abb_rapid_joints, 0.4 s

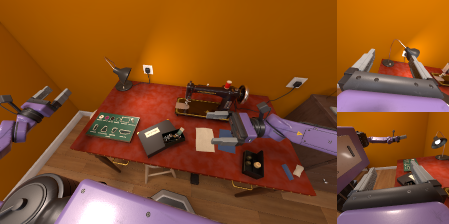R joints 138 54 26 121 49 -68 73, 382 -72 332, -21 97 -7, 98 22 1, 94. L joints 89 134 77 116 47 -24 49, 399 613 330, 100 6 5, 6 -100 3, 94. Torso joints 734. Base. Camera 124 20 694, 61 16 -78, 26 -97 0
T_ROB_R: MoveAbsJ [137.5,53.6,26.1,121.0,48.8,-67.5,73.1], vmax, fine, tool0;
T_ROB_R: g_MoveTo 94.0;
T_ROB_L: MoveAbsJ [89.5,134.1,76.9,116.1,47.4,-23.6,49.3], vmax, fine, tool0;
T_ROB_L: g_MoveTo 94.0;
Set_torso [733.6];
Set_base [0.0,0.0,0.0];

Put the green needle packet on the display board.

T_ROB_R: MoveAbsJ [137.3,53.2,25.9,120.8,49.2,-67.7,72.5], vmax, fine, tool0;
T_ROB_L: MoveAbsJ [89.5,127.2,77.0,117.3,60.1,16.1,9.1], vmax, fine, tool0;
Set_torso [736.0];
Set_base [0.1,0.0,0.0];
